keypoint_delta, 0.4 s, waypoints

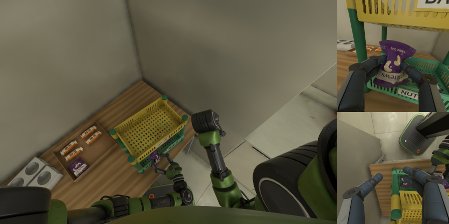R 175 703 295, 0 100 0, -67 0 -74, 44, tips 0 -31 146, 12 30 146, -12 30 147. L -68 853 205, -80 5 59, 59 0 81, 27, tips 0 21 146, 12 -20 146, -12 -27 146. Base. Camera 1021, 0 86 51, 100 0 0

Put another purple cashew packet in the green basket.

R500500500503500504497500497t500499500i500500500m500500500 L442525561516493511515493524t500498499i500503499m500501499 B500500500
